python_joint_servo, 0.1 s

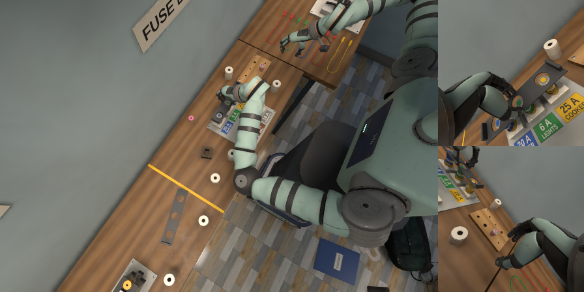R joints 43 96 -43 134 76 -63 73, 426 -299 151, 0 0 -100, 99 16 0, 47, tips 12 10 105, 18 69 106, 3 69 106. L joints 63 21 -50 92 59 -111 100, 546 -1 95, 1 -1 -100, -100 1 -1, 30, tips 13 -18 104, 18 -60 105, 3 -62 105. Torso joints 250. Base. Camera 370 397 860, 14 -27 -95, -86 -51 2
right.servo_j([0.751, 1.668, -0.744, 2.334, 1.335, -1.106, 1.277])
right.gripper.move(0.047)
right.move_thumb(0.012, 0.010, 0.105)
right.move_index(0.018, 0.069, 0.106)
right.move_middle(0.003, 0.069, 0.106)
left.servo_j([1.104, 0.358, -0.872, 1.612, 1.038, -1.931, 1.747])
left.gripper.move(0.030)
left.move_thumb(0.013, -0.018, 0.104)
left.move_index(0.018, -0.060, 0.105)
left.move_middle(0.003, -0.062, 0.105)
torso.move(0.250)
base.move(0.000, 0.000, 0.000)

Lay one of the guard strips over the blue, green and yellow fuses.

left.servo_j([1.074, 0.358, -0.901, 1.604, 0.971, -1.869, 1.732])
left.gripper.move(0.016)
left.move_thumb(0.013, -0.024, 0.103)
left.move_index(0.018, -0.057, 0.105)
left.move_middle(0.003, -0.061, 0.104)
